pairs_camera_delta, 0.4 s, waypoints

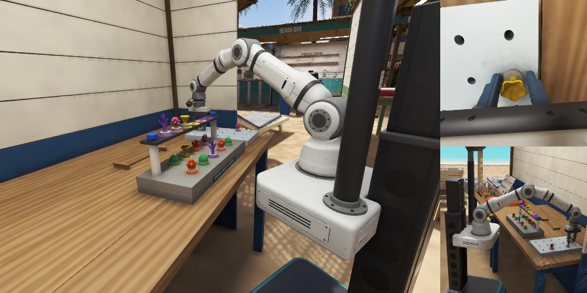R -109 -100 1208, 2 95 31, -91 -11 39, 39. Base. Camera 314, -2 -95 -31

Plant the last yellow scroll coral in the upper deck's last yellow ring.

position x=+0 y=-4 z=-1 rotation rx=+0.1 ry=+0.0 rz=+0.0 grip=-11 | base forward=+0 left=+0 turn_left=+0.0
